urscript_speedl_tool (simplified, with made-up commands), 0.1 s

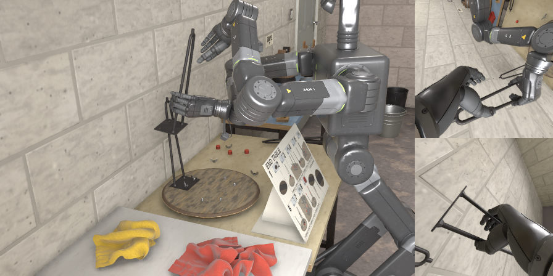R -123 409 1380, -77 -24 60, -60 -5 -80, 33, tips 15 14 123, 22 66 123, 4 58 121, -12 61 121, -27 85 109. L -19 260 1350, -76 63 14, -26 -9 -96, 74, tips 15 -2 124, 21 -91 125, 4 -92 125, -12 -92 122, -28 -94 107. Base. Camera 818, -2 37 93, 100 4 0

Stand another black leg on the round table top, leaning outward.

right: speedl(in_tool([0.000, 0.000, 0.000, 0.00, 0.00, 0.00]), a=5)
right: rq_move(205)
right: set_thumb([0.000, 0.000, 0.000])
right: set_index([0.000, 0.000, 0.000])
right: set_middle([0.000, 0.000, 0.000])
right: set_ring([0.000, 0.000, 0.000])
right: set_little([0.000, 0.000, 0.000])
left: speedl(in_tool([0.005, 0.000, 0.035, 0.03, -0.07, -0.05]), a=5)
left: rq_move(58)
left: set_thumb([0.000, 0.000, 0.000])
left: set_index([0.000, 0.000, 0.000])
left: set_middle([0.000, 0.000, 0.000])
left: set_ring([0.000, 0.000, 0.000])
left: set_little([0.000, 0.000, 0.000])
set_base([0.000, 0.000, 0.00])
